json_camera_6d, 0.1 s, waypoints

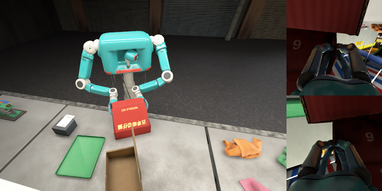R -218 140 948, 17 75 -64, 63 -58 -52, 4, tips 0 -9 124, 6 0 123, 0 8 122, -8 0 123. L 13 112 993, 34 72 -60, 54 38 75, 11, tips 0 14 123, 10 0 123, 0 -11 124, -12 0 124. Base. Camera 1619, -1 -78 -62
{"right": {"position": [-0.218, 0.140, 0.948], "rotation": [0.762, 0.313, 0.567, 0.625, -0.584, -0.517], "gripper": 0.004, "thumb": [0.000, -0.009, 0.124], "index": [0.006, 0.000, 0.123], "middle": [0.000, 0.008, 0.122], "ring": [-0.008, 0.000, 0.123]}, "left": {"position": [0.013, 0.112, 0.993], "rotation": [-0.771, 0.579, 0.264, 0.541, 0.377, 0.752], "gripper": 0.011, "thumb": [0.000, 0.014, 0.123], "index": [0.010, 0.000, 0.123], "middle": [0.000, -0.011, 0.124], "ring": [-0.012, 0.000, 0.124]}, "base": [0.000, 0.000, 0.000]}

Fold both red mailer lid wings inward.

{"right": {"position": [-0.217, 0.140, 0.947], "rotation": [0.762, 0.312, 0.567, 0.625, -0.584, -0.518], "gripper": 0.000, "thumb": [0.001, 0.006, 0.115], "index": [-0.016, -0.003, 0.108], "middle": [0.003, -0.006, 0.114], "ring": [0.009, -0.004, 0.113]}, "left": {"position": [0.003, 0.093, 1.016], "rotation": [-0.773, 0.576, 0.267, 0.538, 0.373, 0.756], "gripper": 0.064, "thumb": [0.000, 0.046, 0.121], "index": [0.037, 0.000, 0.124], "middle": [0.000, -0.038, 0.124], "ring": [-0.038, 0.000, 0.123]}, "base": [0.000, 0.000, 0.000]}
